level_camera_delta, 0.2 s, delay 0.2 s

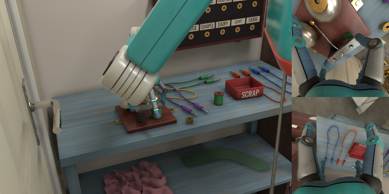R 510 343 961, 0 100 0, -98 0 22, 126, tips 0 -73 123, 72 0 123, 0 72 123, -72 0 123. L -20 459 844, 0 100 -1, 95 0 32, 84, tips 0 50 124, 95 0 109, 0 -48 123, -92 0 112. Base. Camera 1324, -2 45 89, 100 5 0

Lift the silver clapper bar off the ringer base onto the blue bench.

R500500500 L500480500500500500483t500475495i492500506m500539489r505500504 B500500500
